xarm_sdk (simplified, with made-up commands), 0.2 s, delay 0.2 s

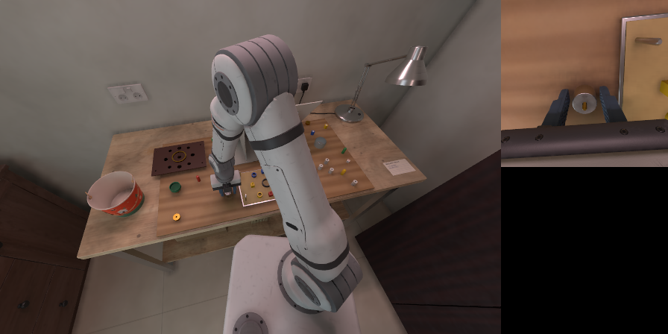R 360 282 846, 0 0 -100, 31 -95 0, 43. Base. Head 5 54. Camera -4 156 1543, 59 5 -81, 8 -100 0
arm.set_servo_cartesian([360.0, 282.2, 846.0, -179.8, -0.1, 17.8])
arm.set_gripper_position(329)
base.move(0.0, 0.0, 0.0)
head.move(4.8, 54.0)

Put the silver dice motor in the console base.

arm.set_servo_cartesian([357.2, 281.0, 852.8, -179.9, -0.1, 17.8])
base.move(-0.1, 0.0, 0.0)
head.move(4.7, 54.0)
